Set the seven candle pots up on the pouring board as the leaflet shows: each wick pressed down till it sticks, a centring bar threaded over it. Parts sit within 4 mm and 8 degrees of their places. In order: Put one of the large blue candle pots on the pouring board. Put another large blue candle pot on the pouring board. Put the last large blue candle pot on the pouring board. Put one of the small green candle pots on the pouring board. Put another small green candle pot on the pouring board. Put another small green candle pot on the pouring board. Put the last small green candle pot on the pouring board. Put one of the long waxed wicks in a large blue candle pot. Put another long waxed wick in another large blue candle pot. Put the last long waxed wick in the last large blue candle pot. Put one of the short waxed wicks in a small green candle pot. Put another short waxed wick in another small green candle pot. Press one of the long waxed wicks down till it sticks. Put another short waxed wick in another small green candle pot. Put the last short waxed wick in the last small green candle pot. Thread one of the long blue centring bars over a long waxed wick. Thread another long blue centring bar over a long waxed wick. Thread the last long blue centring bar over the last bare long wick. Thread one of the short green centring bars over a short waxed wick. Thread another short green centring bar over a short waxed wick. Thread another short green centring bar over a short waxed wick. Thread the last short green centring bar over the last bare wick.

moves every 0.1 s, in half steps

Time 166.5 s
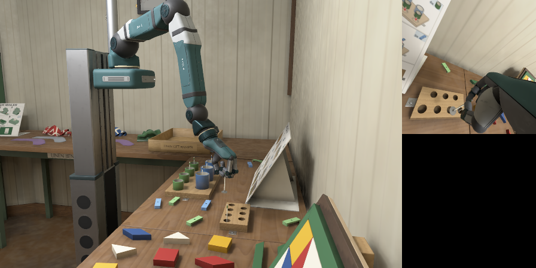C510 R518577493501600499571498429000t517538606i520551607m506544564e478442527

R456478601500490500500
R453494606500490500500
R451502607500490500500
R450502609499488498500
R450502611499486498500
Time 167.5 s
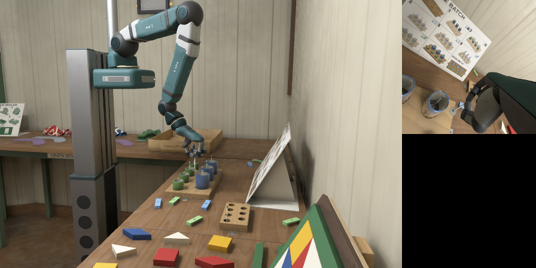C510 R493575547504600497586495450000t517538606i520551607m506544564e489441542

R452506611499474498500
R454514608499472498500
R460528594501474498500
R470544568502480499500
R483542541502488499500
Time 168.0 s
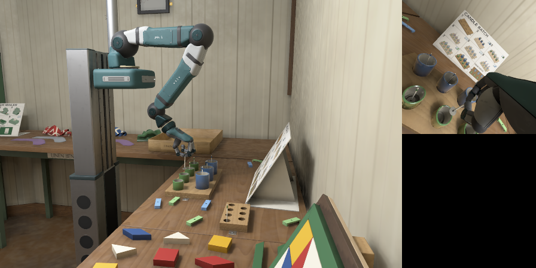C510 R483582569506600498595494469000t517538606i520551607m506544564e500457558

Rt501502499i500498499m500501500
R499506504500498500500m500501502
Rm500500503
hold
R499514502m500500502
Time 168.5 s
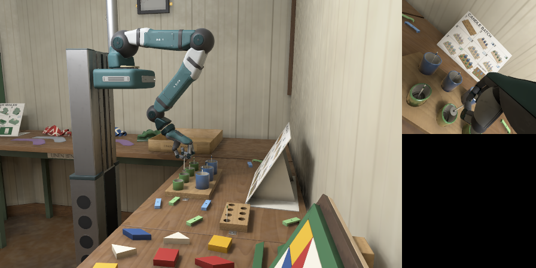C510 R482584570506600498595494470000t518537606i519552608m506544567e501461560

R497538505499500498500
R497556505
R499558502
R500548500500500500500
R500534500
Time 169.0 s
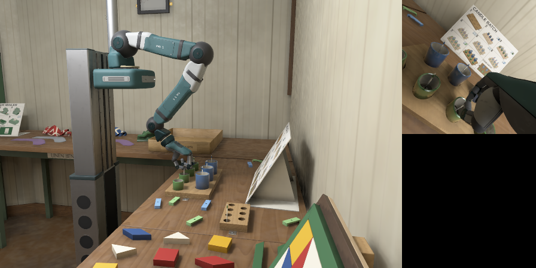C510 R482597571507600498595493470000t518537606i519552608m507544567e500474561

R500520500
hold
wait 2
R502504499t501504498i501496498
Rt501506497i501494497m500500498
R500506500t501507497i501493496m500500497
